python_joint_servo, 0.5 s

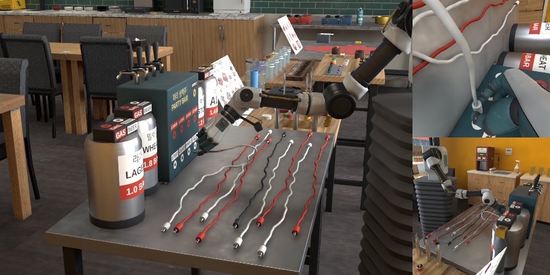R joints 31 13 68 34 -55 -96, 647 -325 55, 58 -37 -72, 38 91 -16, 4, tips 16 34 124, 16 61 125, 6 45 62, -10 43 56, -22 42 51. Torso joints 360. Base. Camera 780 1360 630, -8 -95 -30, -100 9 0
arm.servo_j([0.545, 0.232, 1.185, 0.587, -0.966, -1.674])
arm.gripper.move(0.004)
arm.move_thumb(0.016, 0.034, 0.124)
arm.move_index(0.016, 0.061, 0.125)
arm.move_middle(0.006, 0.045, 0.062)
arm.move_ring(-0.010, 0.043, 0.056)
arm.move_little(-0.022, 0.042, 0.051)
torso.move(0.360)
base.move(0.000, 0.000, 0.000)

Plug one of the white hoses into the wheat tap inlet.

arm.servo_j([0.575, 0.251, 1.098, 0.645, -0.878, -1.766])
arm.gripper.move(0.000)
arm.move_thumb(0.017, 0.042, 0.122)
arm.move_index(0.017, 0.054, 0.123)
arm.move_ring(-0.010, 0.043, 0.055)
